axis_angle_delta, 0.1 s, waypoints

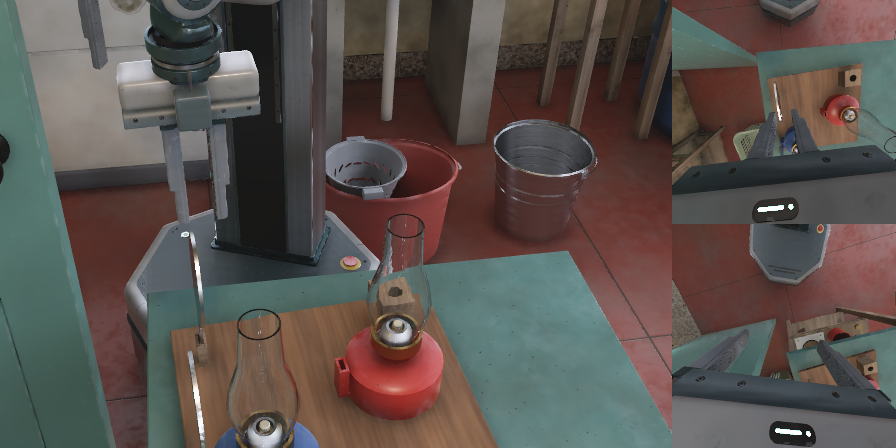R 462 35 1035, 0 0 -100, 0 100 0, 128. L 729 209 1033, 0 0 -100, -45 89 0, 28. Camera 1416 515 1604, -76 -18 -63, -24 97 2

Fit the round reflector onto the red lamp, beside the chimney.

right position: 0.0 0.1 0.0; rotation: 0.63 -0.77 -0.12 0.1
left position: 0.1 -1.9 -2.6; rotation: -0.69 -0.32 0.65 0.5
